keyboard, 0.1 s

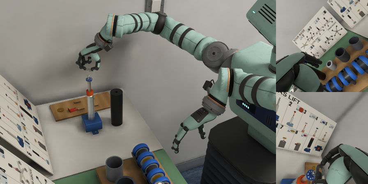R -168 605 1026, -2 99 -11, -98 0 21, 10, tips 14 23 91, 15 53 92, 5 38 53. L 162 618 666, 0 100 0, 87 0 50, 81, tips 13 10 103, 18 -89 104, 3 -89 105. Base. Camera 873, 2 56 83, 100 -3 0

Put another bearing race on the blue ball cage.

R> a1 f6 s1 i1 l1 x10
